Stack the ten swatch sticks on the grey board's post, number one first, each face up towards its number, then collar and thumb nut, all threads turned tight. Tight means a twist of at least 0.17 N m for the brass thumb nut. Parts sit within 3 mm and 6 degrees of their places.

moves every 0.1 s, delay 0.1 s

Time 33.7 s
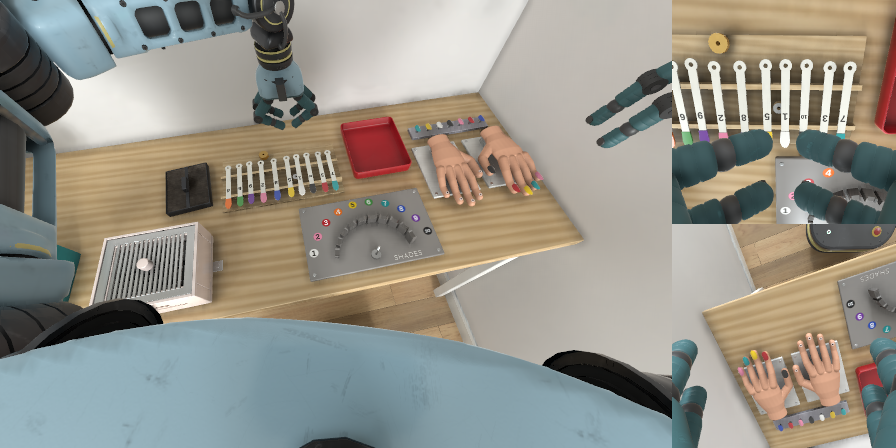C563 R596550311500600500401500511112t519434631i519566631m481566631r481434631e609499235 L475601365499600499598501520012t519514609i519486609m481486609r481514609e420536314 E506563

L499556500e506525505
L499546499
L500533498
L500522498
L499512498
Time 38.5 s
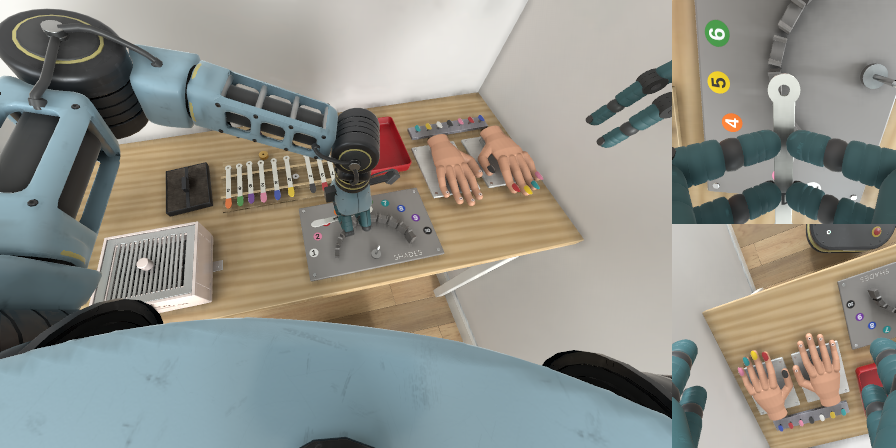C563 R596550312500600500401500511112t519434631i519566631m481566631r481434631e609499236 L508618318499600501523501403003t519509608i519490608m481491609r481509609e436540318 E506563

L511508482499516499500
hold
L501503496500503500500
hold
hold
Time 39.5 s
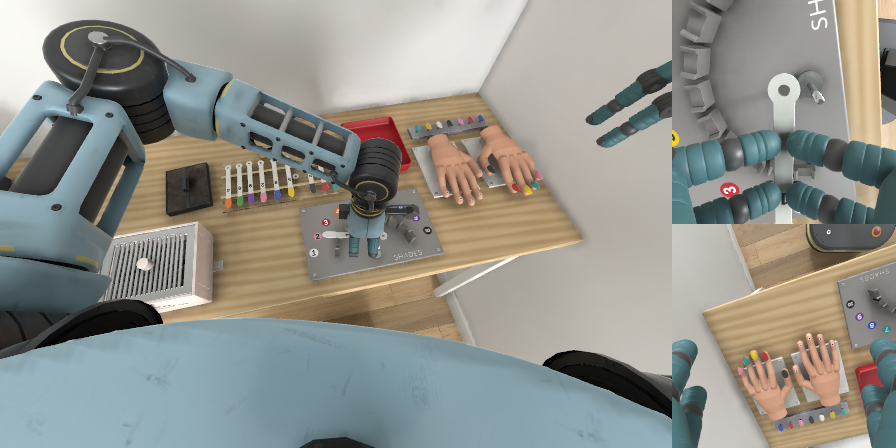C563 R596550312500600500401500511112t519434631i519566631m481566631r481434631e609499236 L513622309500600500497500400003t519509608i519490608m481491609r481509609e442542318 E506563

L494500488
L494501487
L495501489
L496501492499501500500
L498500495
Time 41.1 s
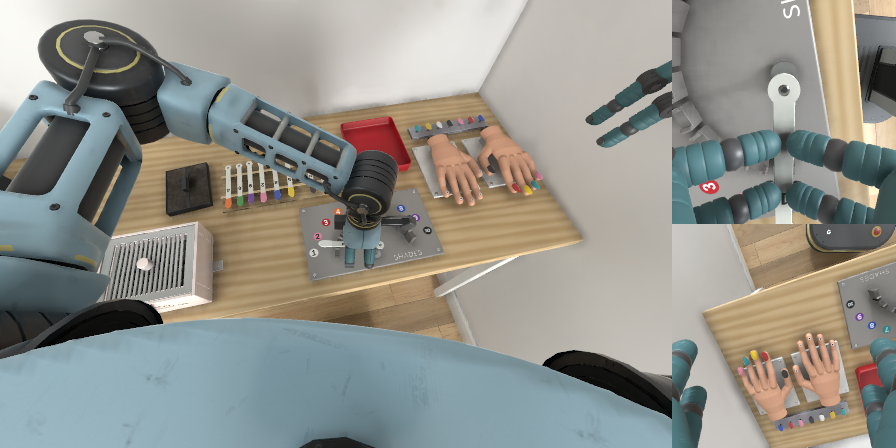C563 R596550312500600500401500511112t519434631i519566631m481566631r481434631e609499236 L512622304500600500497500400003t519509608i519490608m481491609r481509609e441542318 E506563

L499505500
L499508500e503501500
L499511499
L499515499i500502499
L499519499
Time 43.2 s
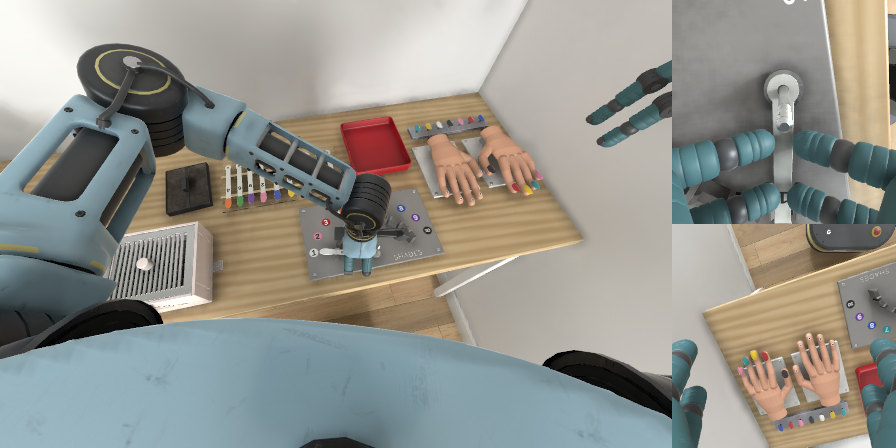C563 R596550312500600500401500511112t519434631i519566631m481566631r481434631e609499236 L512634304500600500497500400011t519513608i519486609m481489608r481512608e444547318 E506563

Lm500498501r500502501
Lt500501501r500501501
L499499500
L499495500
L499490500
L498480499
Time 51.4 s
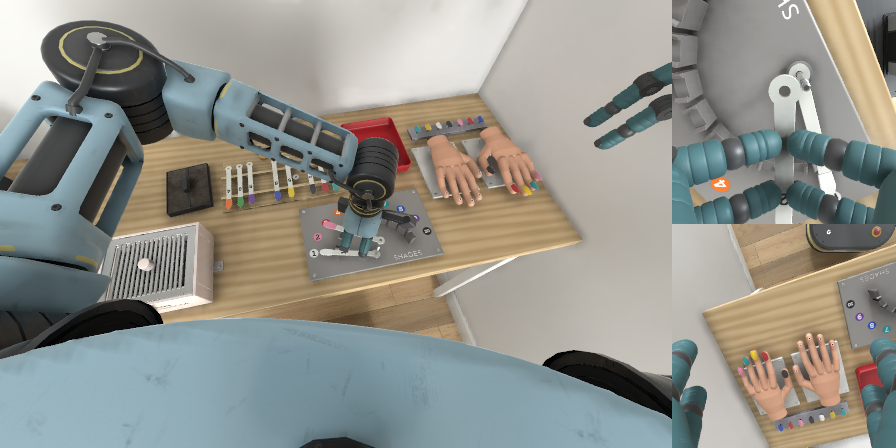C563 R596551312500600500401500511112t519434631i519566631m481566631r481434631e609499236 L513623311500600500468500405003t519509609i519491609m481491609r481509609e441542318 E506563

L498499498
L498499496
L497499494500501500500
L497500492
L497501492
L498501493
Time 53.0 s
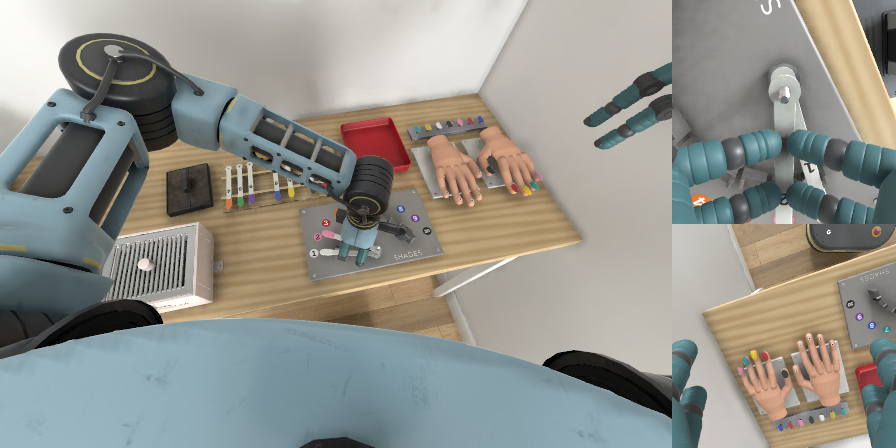C563 R596551312500600500401500511112t519434631i519566631m481566631r481434631e609499236 L512629308500600500467500405003t519509609i519491609m481491609r481509609e442545318 E506563

L499515499
L499511499
hold
hold
hold
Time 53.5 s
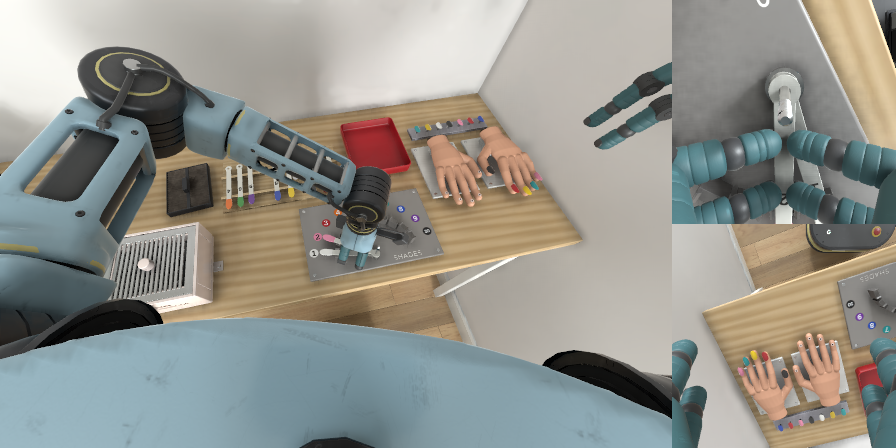C563 R596551312500600500401500511112t519434631i519566631m481566631r481434631e609499236 L512634308500600500467500406003t519509609i519491609m481491609r481509609e443548318 E506563

L499500499
hold
hold
Lt500499499i500501499m500502498r500498499
Lt500499500i500499500m500499500r500499500
Lt500502500i500498500m500498500r500502500
Lt500505500i500495500m500495500r500505500
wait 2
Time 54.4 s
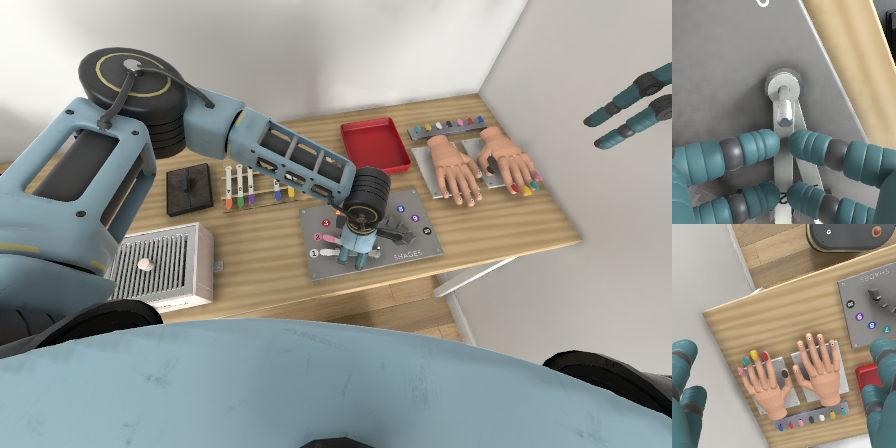C563 R596551312500600500401500511112t519434631i519566631m481566631r481434631e609499236 L512634308500600500467500406006t519511609i519489609m481489609r481511609e443548318 E506563

hold
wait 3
L499498499
L499496499
L499491499
L499484499
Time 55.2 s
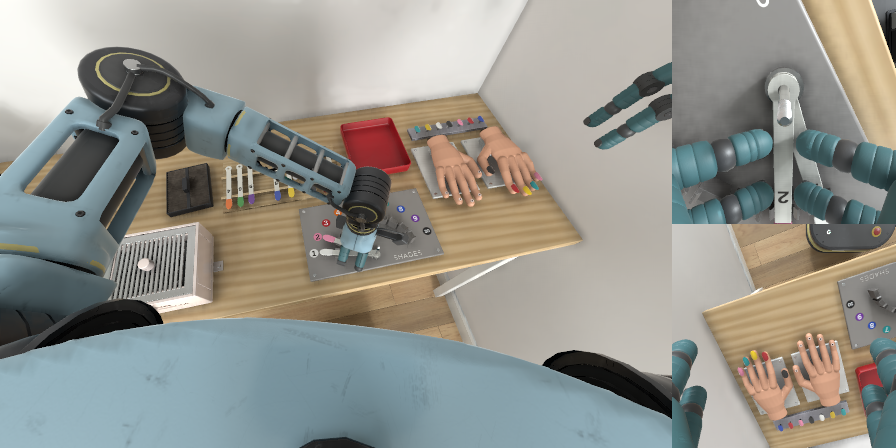C563 R596551312500600500401500511112t519434631i519566631m481566631r481434631e609499236 L512634308500600500467500405012t519514609i519486609m481486609r481514609e443548318 E506563

L498476502500498500500
L497469505500494500500
L493467514500486500500
L489469526500474500500
L483476540500460500500
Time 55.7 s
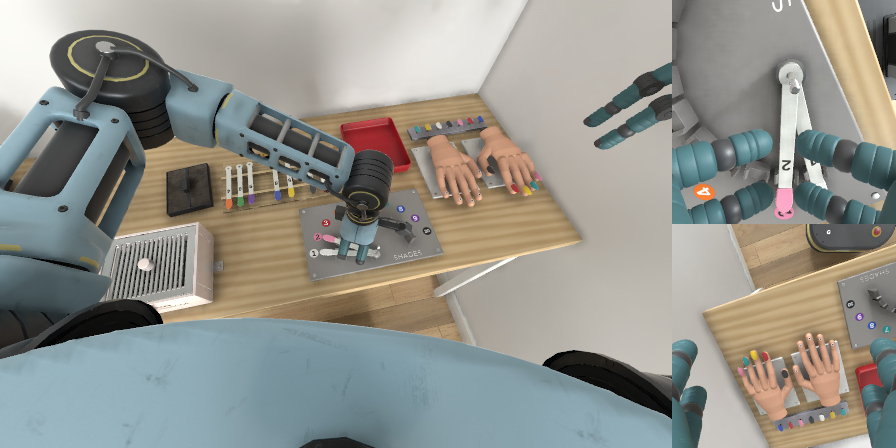C563 R596551312500600500401500511112t519434631i519566631m481566631r481434631e609499236 L511624310500600500475500403012t519514609i519486609m481486609r481514609e439542318 E506563

L478484554500445500500
L474491566500434500500e478496497
L471495573500427500500e485500498
L470499576500423500500e488502498
L469501577501422501500e497505500
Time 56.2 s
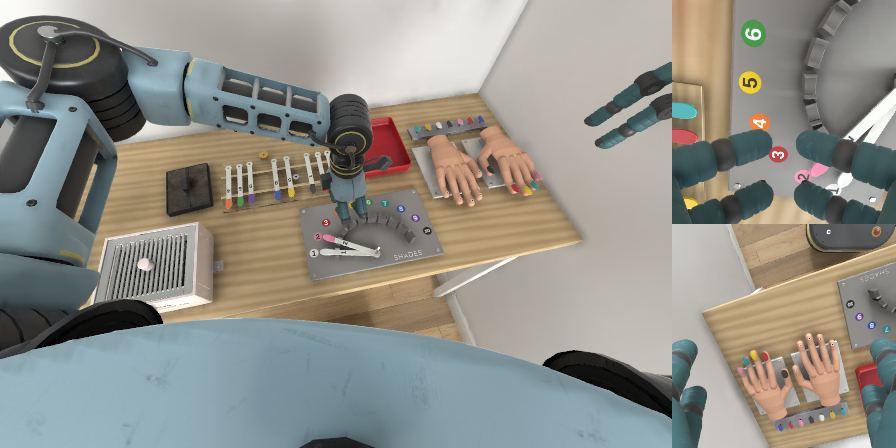C563 R596551312500600500401500511112t519434631i519566631m481566631r481434631e609499236 L504618330500600499542499409012t519514609i519486609m481486609r481514609e432540317 E506563

L469506575501423501500e503508501
L471513571501428501500
L475519561501438501500
L480524548501450500500
L485523534502465500500
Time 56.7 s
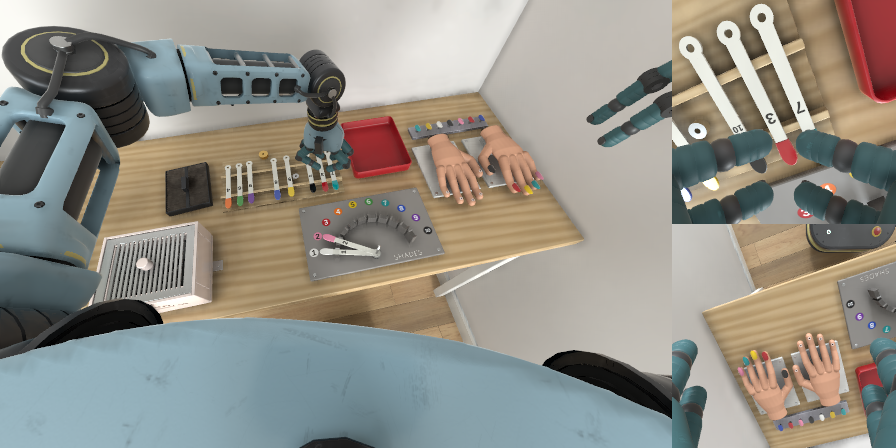C563 R596550311500600500401500511112t519434631i519566631m481566631r481434631e609499236 L493620359500600498599500487013t519514609i519486609m481486609r481514609e433543317 E506563

L491519520502479500500
L495512509
L498506503501496501500
hold
hold
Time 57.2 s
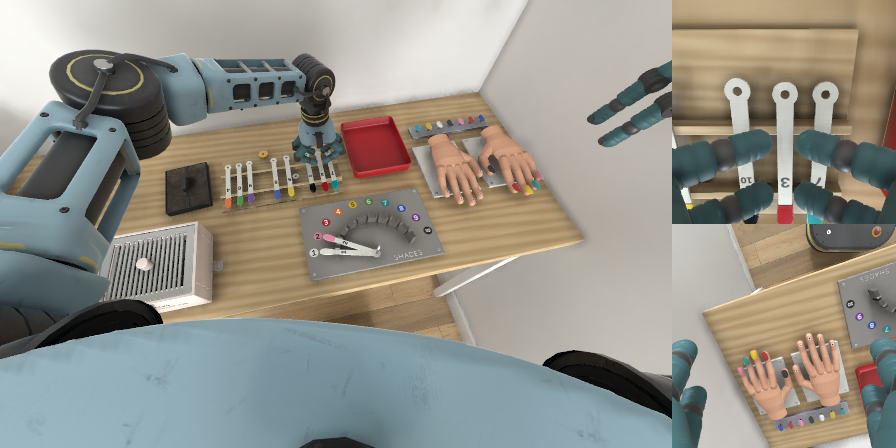C563 R596550311500600500401500511112t519434631i519566631m481566631r481434631e609499236 L489627368500600499598500519013t519514609i519486609m481486609r481514609e436548318 E506563

hold
hold
L499501498
L500503496
L500507494
L501510493500499499500
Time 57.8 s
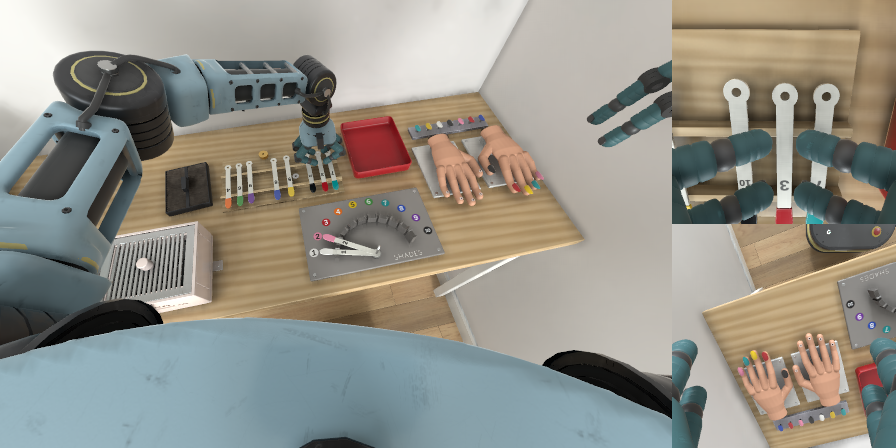C563 R596550311500600500401500511112t519434631i519566631m481566631r481434631e609499236 L490628368499600500598501520013t519514609i519486609m481486609r481514609e437549318 E506563

L501513494
L500513495
L500511497
L499508498
hold
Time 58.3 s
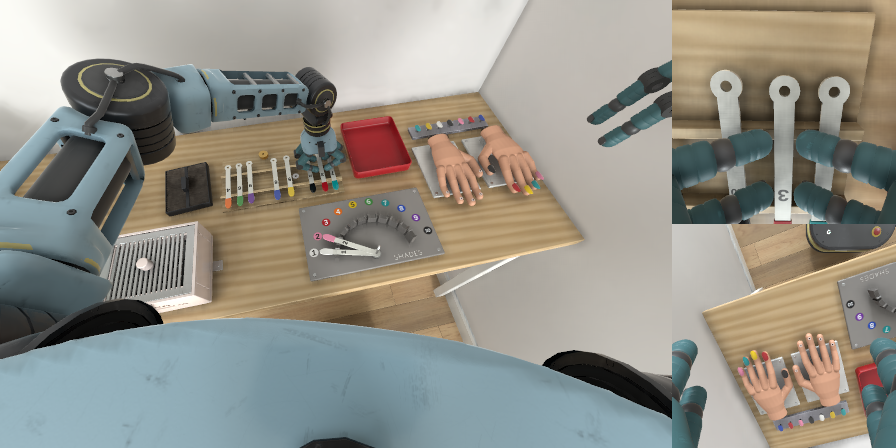C563 R596550311500600500401500511112t519434631i519566631m481566631r481434631e609499236 L490632366500600500598500520013t519514609i519486609m481486609r481514609e437551318 E506563

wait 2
Li500500501
Lt500501501
hold
Lt500496501i500504501m500505500r500495500
hold
Lt500496501i500504501m500505500r500495500
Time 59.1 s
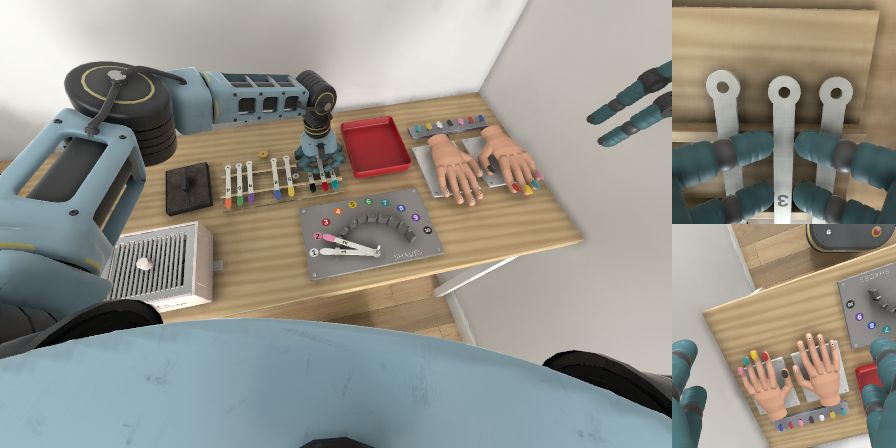C563 R596550312500600500401500511112t519434631i519566631m481566631r481434631e609499236 L490633366500600500598500520009t519513609i519487609m481487609r481513609e437551318 E506563

Lt500495501i500504501m500505500r500495500
Lt500495500i500504500m500499500r500500499
Lt500499499i500501499m500501499r500499499
Lt500499498i500504497m500504497r500496497
hold
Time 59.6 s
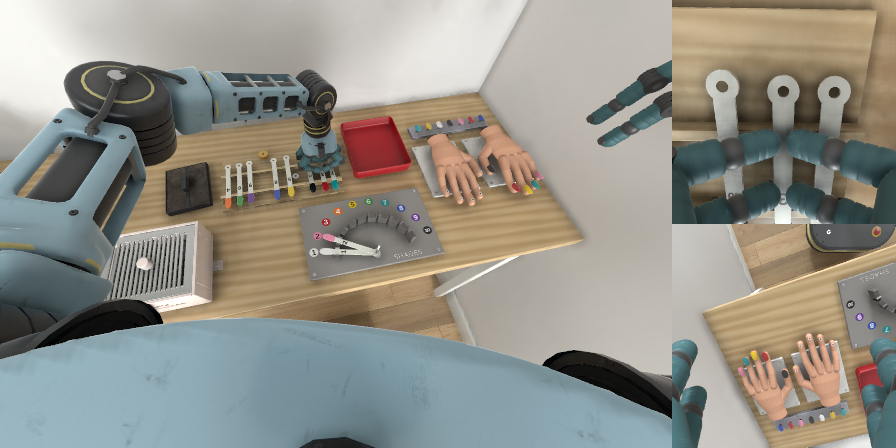C563 R596550312500600500401500511112t519434631i519566631m481566631r481434631e609499236 L490633367500600500598500520003t519509609i519490609m481490609r481509609e437551318 E506563

hold
L499498499t500498499
L499494498
L499485498500501500500
L500476497500503500500
L503468491500511500500
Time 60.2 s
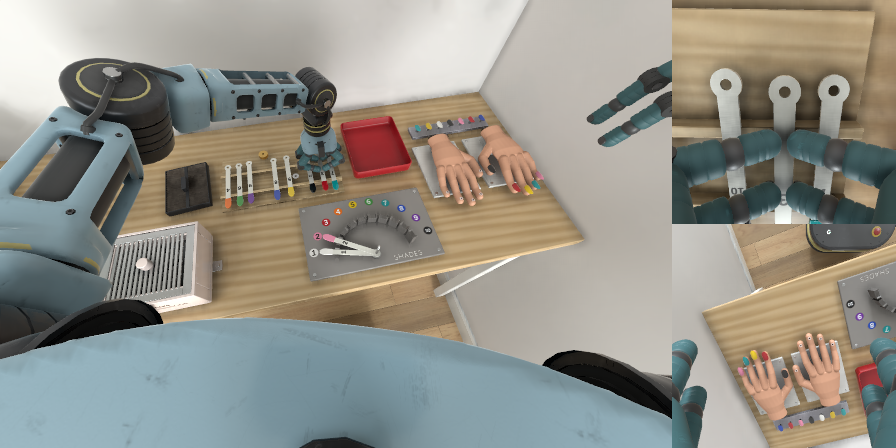C563 R596550311500600500401500511112t519434631i519566631m481566631r481434631e609499236 L490631366500600500598500520003t519509609i519491609m481491609r481509609e436550317 E506563

L507464483500521500500
L512467471500536500500
L518473461500550500500
L522482451500563500500e496485499
L526490444500572500500
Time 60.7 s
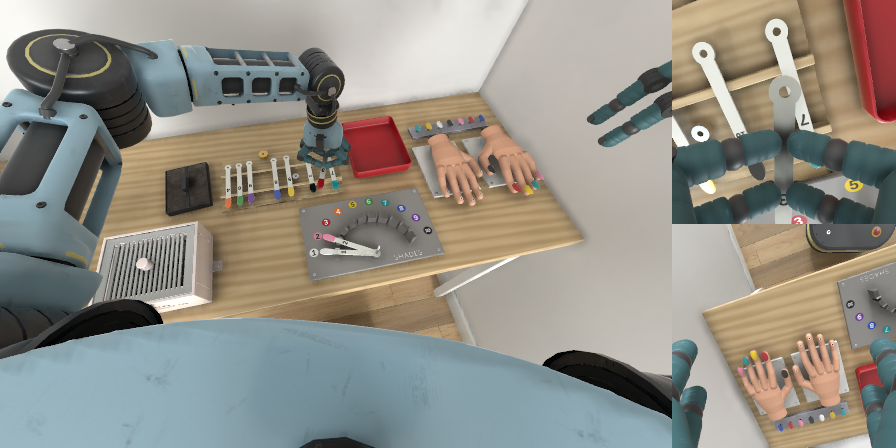C563 R596550311500600500401500511112t519434631i519566631m481566631r481434631e609499236 L495619357500600500598500480003t519509609i519491609m481491609r481509609e433543317 E506563

L528495439500578500500
L529498437499580500500
L529499437499581500500
L528500437499580500500
L527502440499577500500
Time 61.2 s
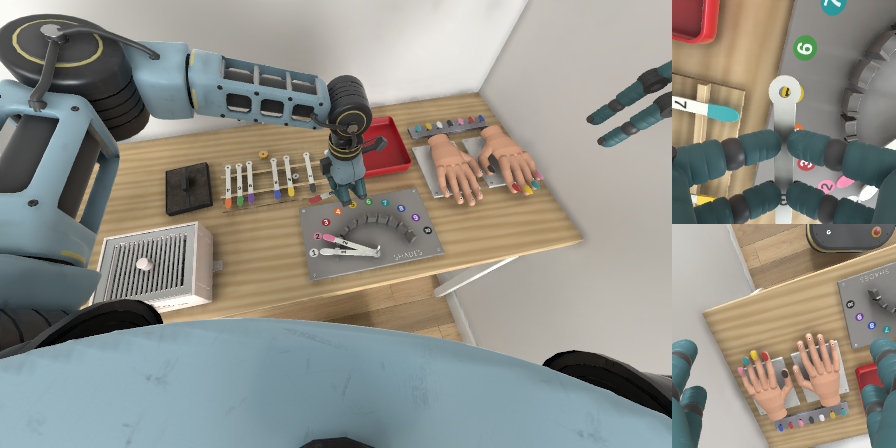C563 R596550312500600500401500511112t519434631i519566631m481566631r481434631e609499236 L507617332500600501522501402003t519509609i519491609m481491609r481509609e435540317 E506563

L525504444499571500500e521502502
Re500499502 L520508454499559500500e521503501
L516510464499546499500e517505501
L510511477499530499500e513504500
L505508486499517499500e508504500
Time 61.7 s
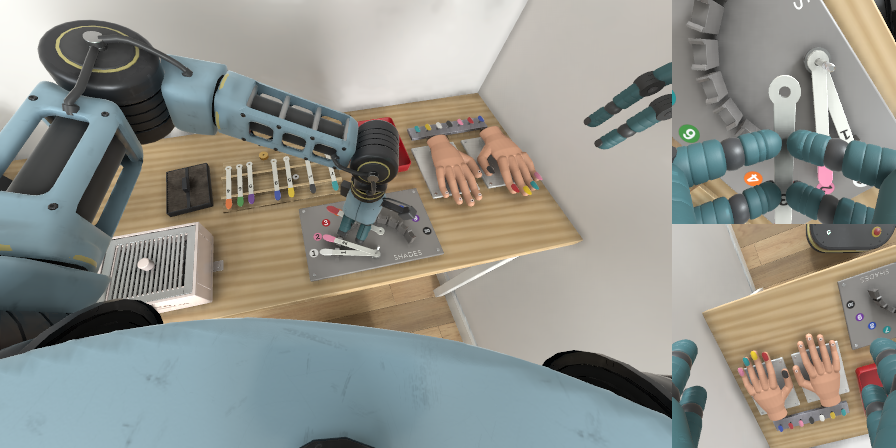C563 R596551312500600500401500511112t519434631i519566631m481566631r481434631e609499236 L515621315500600500447500415003t519509609i519491609m481491609r481509609e442542318 E506563

Li500503498r500495496e504504500
hold
hold
L499500499500500500500
hold
hold
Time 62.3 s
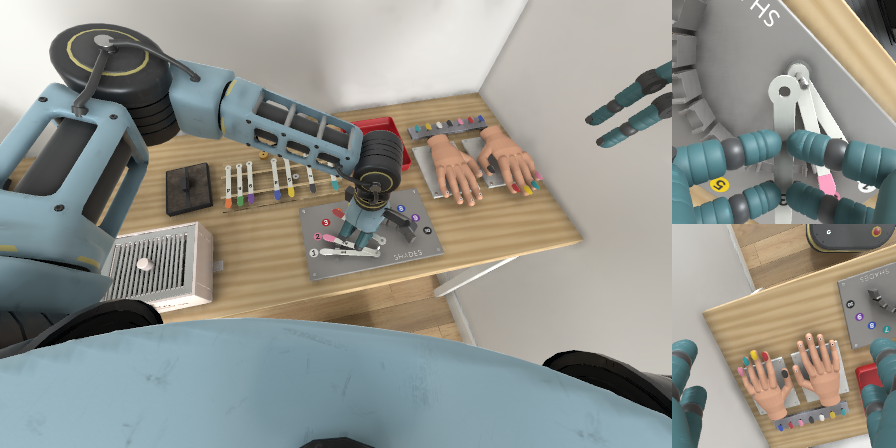C563 R596550312500600500401500511112t519434631i519566631m481566631r481434631e609499236 L515622313500600500442500419003t519509609i519491609m481491609r481509609e443542318 E506563

L498500498
L497499496
L496500494
L495500493
L496501493
L496501495
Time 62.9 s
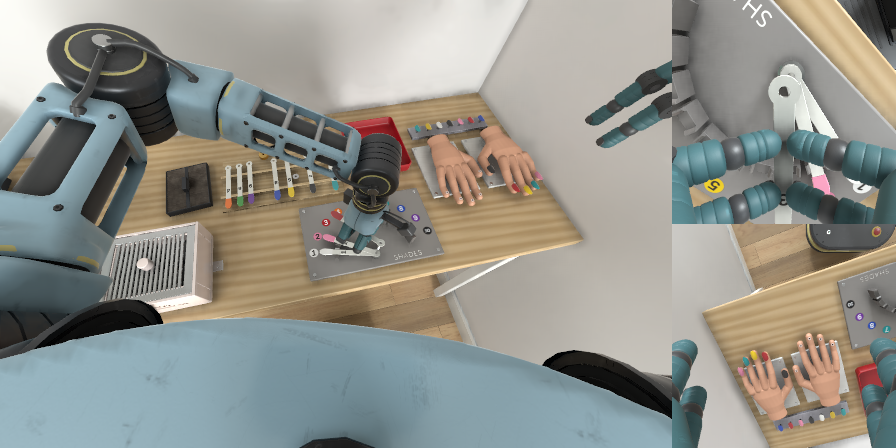C563 R596550312500600500401500511112t519434631i519566631m481566631r481434631e609499236 L514622311500600500442500419003t519509609i519491609m481491609r481509609e442542318 E506563

L497502497
L498503498
L499504498
L499505499
L499507499
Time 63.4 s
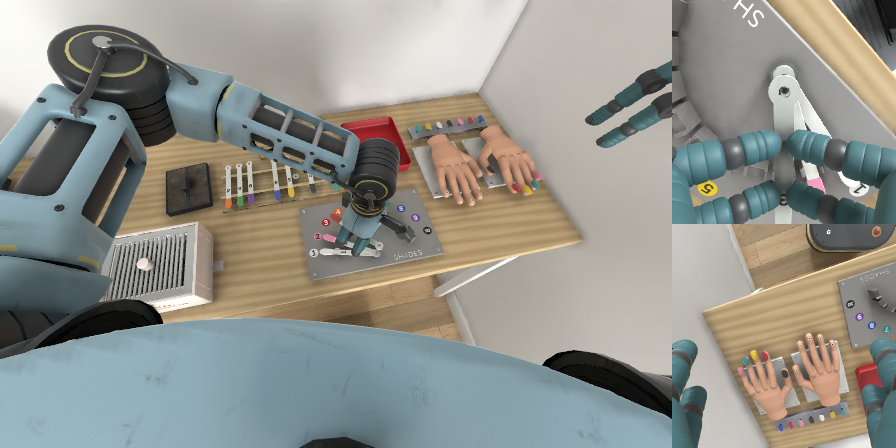C563 R596550312500600500401500511112t519434631i519566631m481566631r481434631e609499236 L514623311500600500442500419003t519509609i519491609m481491609r481509609e442543318 E506563

L499510499
L499514499
L499517499
L499518499
L499518499
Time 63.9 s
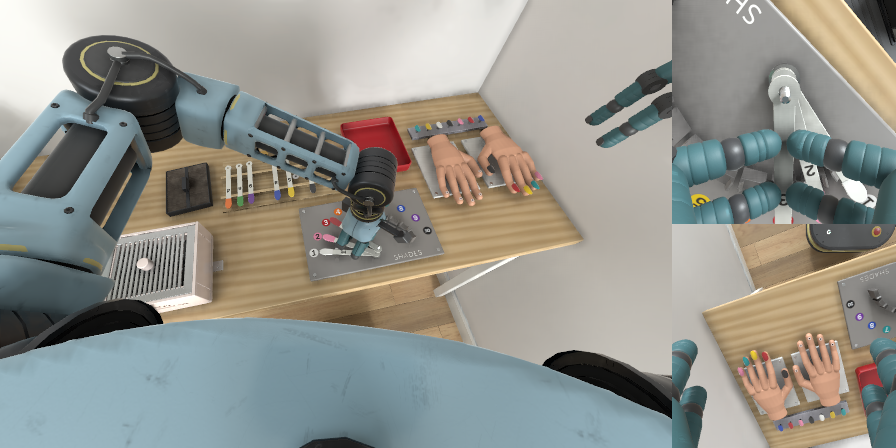C563 R596550312500600500401500511112t519434631i519566631m481566631r481434631e609499236 L514628311500600500442500419003t519509609i519491609m481491609r481509609e443545318 E506563

L499514499
L499510499
L499505499
hold
hold
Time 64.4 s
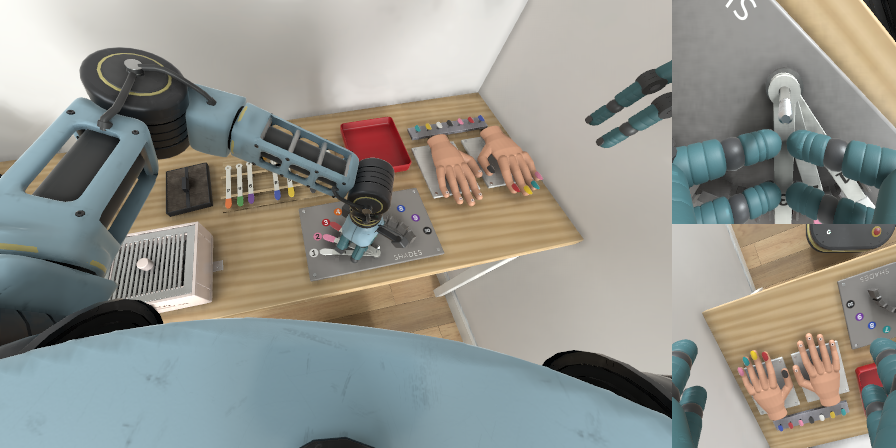C563 R596550312500600500401500511112t519434631i519566631m481566631r481434631e609499236 L514633311500600500442500419003t519509609i519491609m481491609r481509609e444548318 E506563

hold
Lt500499500i500502499m500503499r500496497
Li500501500m500501500r500499499
Lt500501500i500499500m500499500r500501500
Lt500504500i500497500m500497500r500504500
Lt500505500i500495500m500495500r500505501
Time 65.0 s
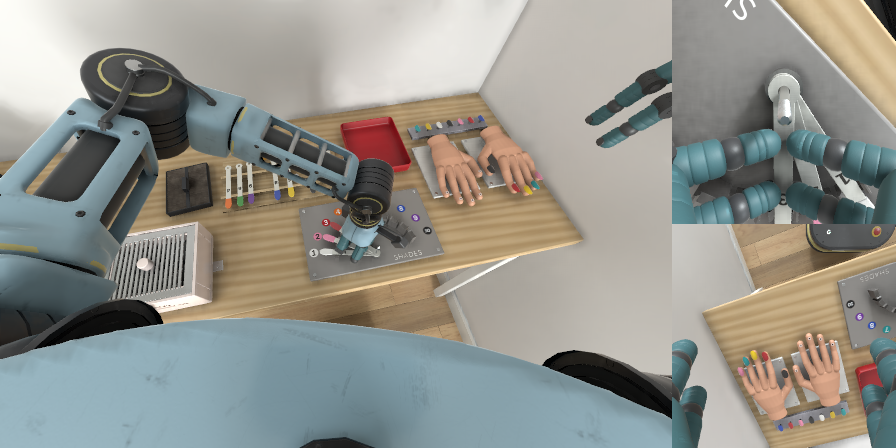C563 R596550312500600500401500511112t519434631i519566631m481566631r481434631e609499236 L514633311500600500442500419003t519509609i519490609m481490609r481509609e444548318 E506563

Li500496500m500496500r500504500
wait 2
Lr500501500
hold
L499499499
L499496499
L499491500
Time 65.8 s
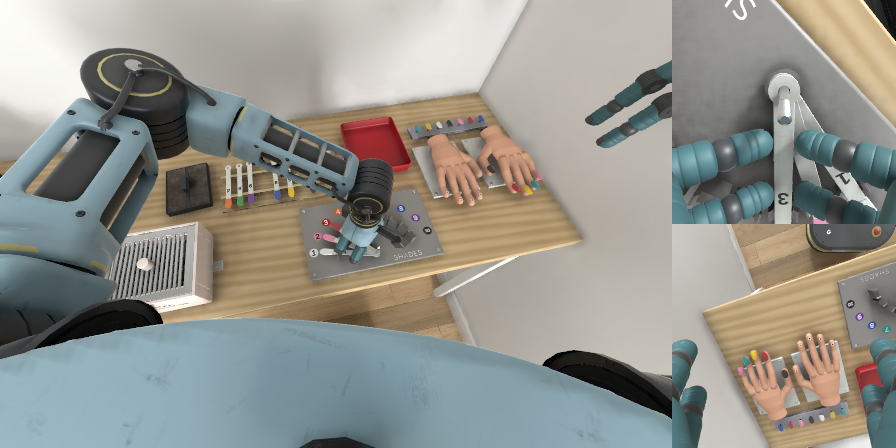C563 R596550312500600500401500511112t519434631i519566631m481566631r481434631e609499236 L514633311500600500442500419012t519514609i519486609m481486609r481514609e444548318 E506563

L498481500
L497473501500498500500
L490467505500492500500
L480466509500484500500
L463471518500471500500
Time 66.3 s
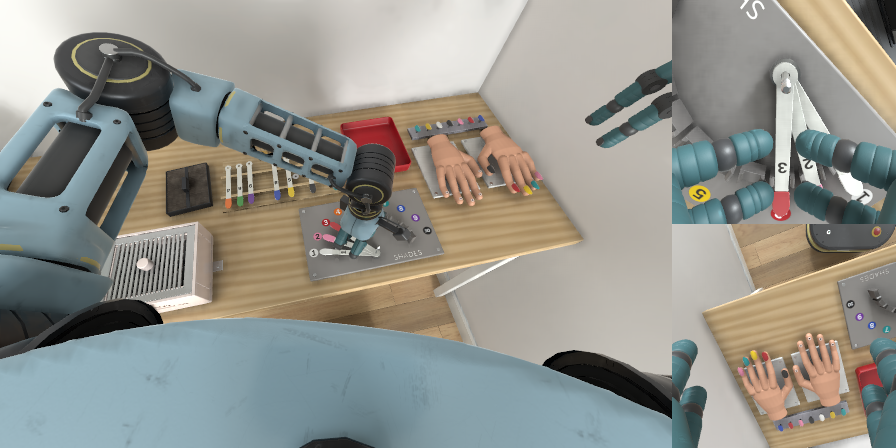C563 R596551312500600500401500511112t519434631i519566631m481566631r481434631e609499236 L512623312500600500447500415012t519514609i519486609m481486609r481514609e439543318 E506563

L448479526500460500500
L434487534500448501500e439488487
L425494539500440501500e433490480
L420498541500435501500
L417499542500433501500
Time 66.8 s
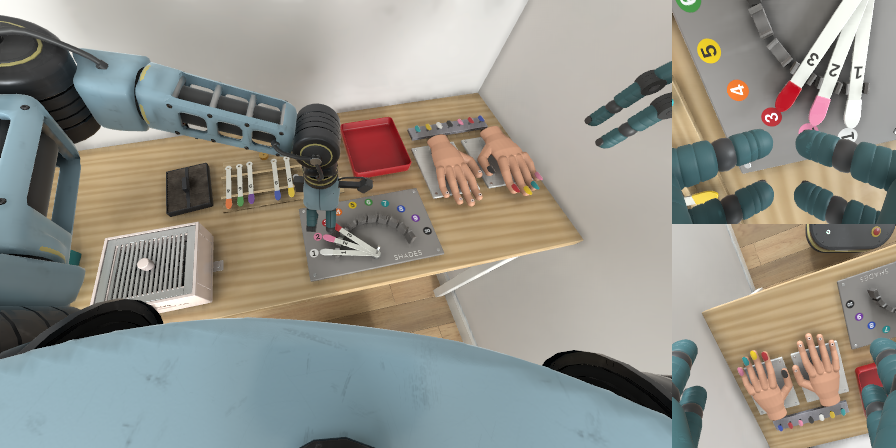C563 R596550312500600500401500511112t519434631i519566631m481566631r481434631e609499236 L488617325501600500512500401012t519514609i519486609m481486609r481514609e416538313 E506563

L417500542500433501500
L416500543500433501500
L416501543500433501500
L416502543500433501500e465504471
L418508541500435501500e474503476
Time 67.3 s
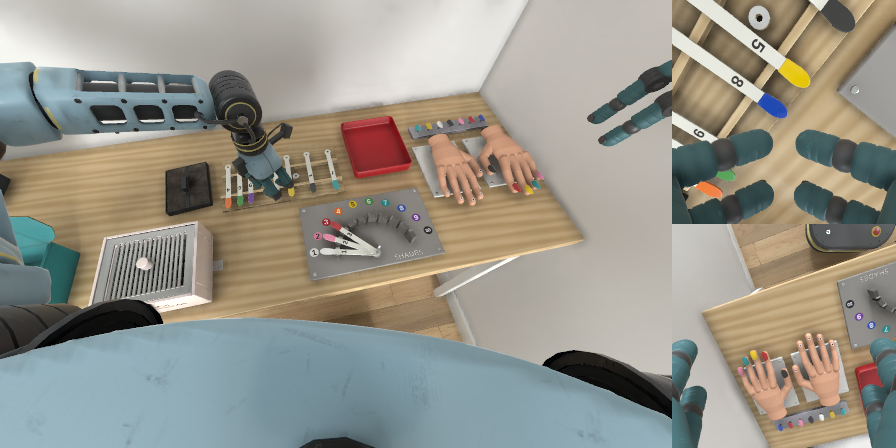C563 R597550312500600500401500511112t519434631i519566631m481566631r481434631e609499236 L456617342501600500585499448012t519514609i519486609m481486609r481514609e396540300 E506563

L423514538500438501500e483506484
L435521533500448502500
L448525526500458502500
L465523517501473502500
L480518510501484501500
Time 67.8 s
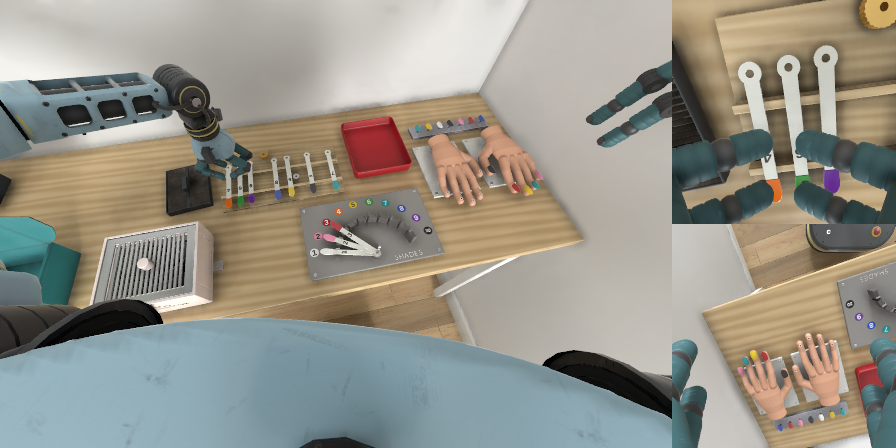C563 R597550312500600500401500511112t519434631i519566631m481566631r481434631e609499236 L433624354501600499599499510012t519514609i519486609m481486609r481514609e392542296 E506563

L490511504
hold
hold
hold
hold
hold
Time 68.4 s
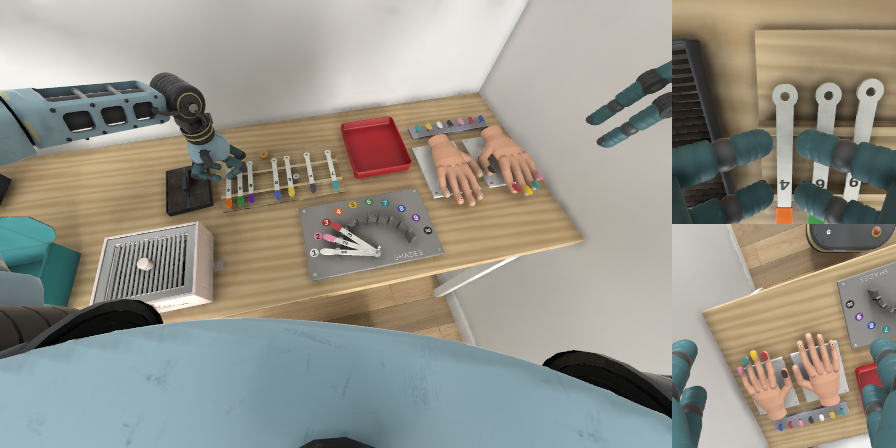C563 R597550312500600500401500511112t519434631i519566631m481566631r481434631e609499236 L430628356500600500598500519012t519514609i519486609m481486609r481514609e391544296 E506563

hold
L501499499
L502499499
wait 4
L500501498
L500503496
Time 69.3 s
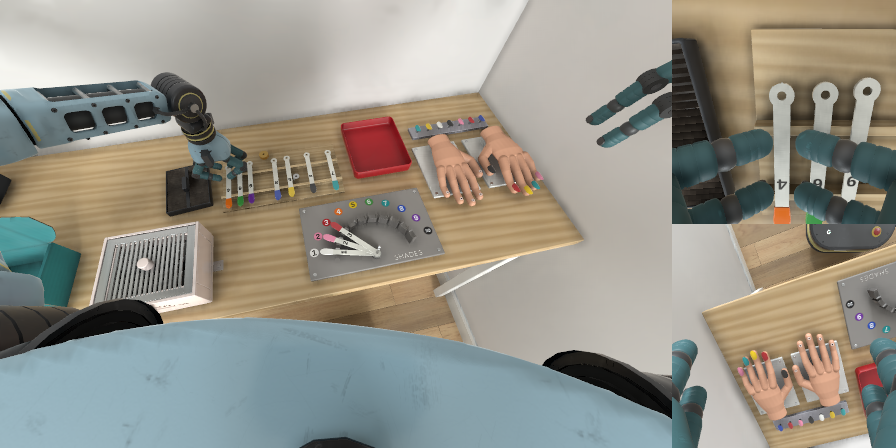C563 R596550312500600500401500511112t519434631i519566631m481566631r481434631e609499236 L430627356500600500598500519012t519514609i519486609m481486609r481514609e392544296 E506563

L500507494
L501510493500499500500
L501513493
L501514494
L500512496
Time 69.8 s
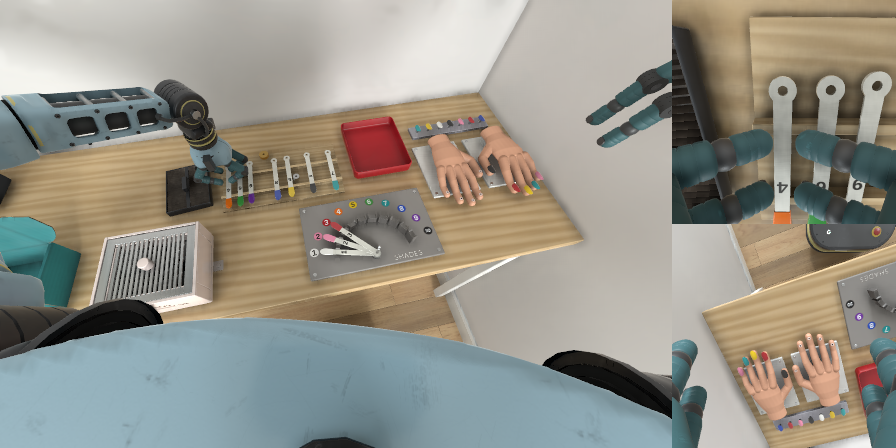C563 R597550312500600500401500511112t519434631i519566631m481566631r481434631e609499236 L430631354500600500598500520012t519514609i519486609m481486609r481514609e391545296 E506563

L500509498
hold
hold
hold
Lt500501501i500499501
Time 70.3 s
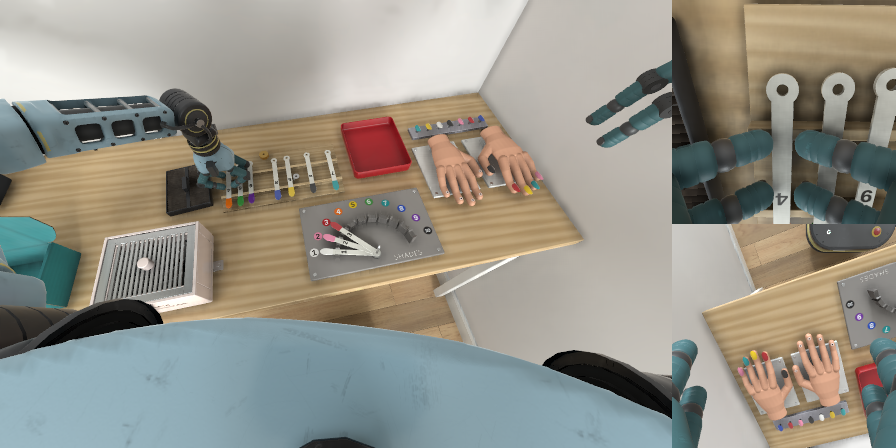C563 R596550312500600500401500511112t519434631i519566631m481566631r481434631e609499236 L431633354500600500598500520011t519514608i519486608m481486609r481514609e392546296 E506563

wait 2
Lt500496501i500504501m500505500r500495500
hold
Lt500496501i500504501m500505500
Lt500496501i500504501m500505500r500495501
Lt500499500i500500501m500501499r500500501
Lt500499499i500502499m500502498r500498499
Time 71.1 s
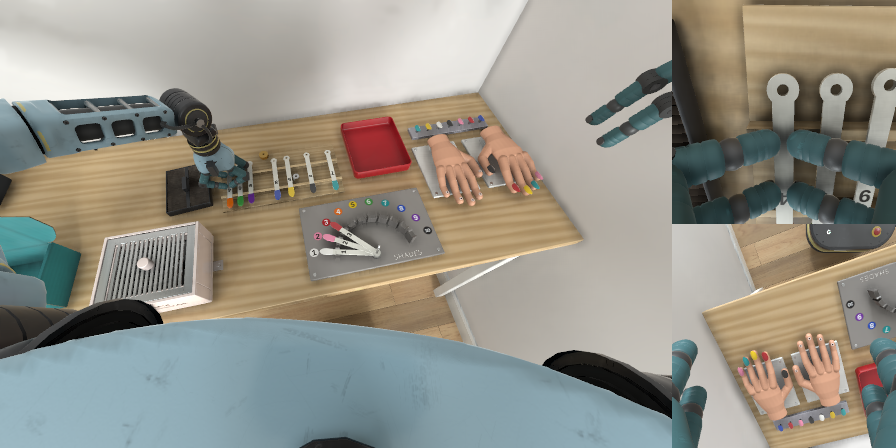C563 R596550312500600500401500511112t519434631i519566631m481566631r481434631e609499236 L431633354500600500598500520003t519509609i519490609m481491609r481509609e391546296 E506563

Lt500499498i500503497m500504497r500497497
hold
L499500498t500498499i500504498r500496498
L499496499
L500488498500501500500
L501478498500502500500
L508469495501508500500
